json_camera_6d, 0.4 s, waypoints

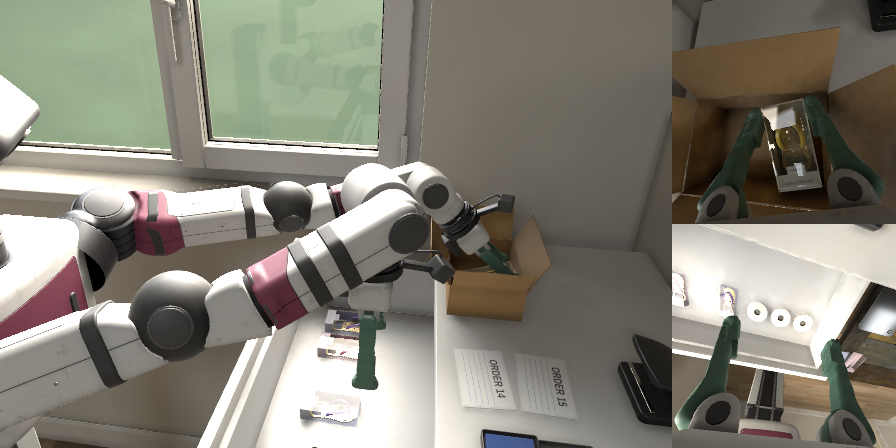R 44 159 703, 0 89 46, -16 45 -88, 100. L 299 78 986, 68 64 36, 4 46 -89, 51. Camera 779, 0 -89 -46
{"right": {"position": [0.044, 0.159, 0.703], "rotation": [0.987, 0.076, -0.139, -0.159, 0.453, -0.877], "gripper": 0.100}, "left": {"position": [0.299, 0.078, 0.986], "rotation": [0.728, -0.622, -0.288, 0.039, 0.457, -0.889], "gripper": 0.051}}

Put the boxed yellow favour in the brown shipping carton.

{"right": {"position": [0.044, 0.159, 0.703], "rotation": [0.987, 0.075, -0.140, -0.159, 0.453, -0.877], "gripper": 0.100}, "left": {"position": [0.298, 0.101, 0.998], "rotation": [0.740, -0.612, -0.279, 0.043, 0.457, -0.889], "gripper": 0.042}}
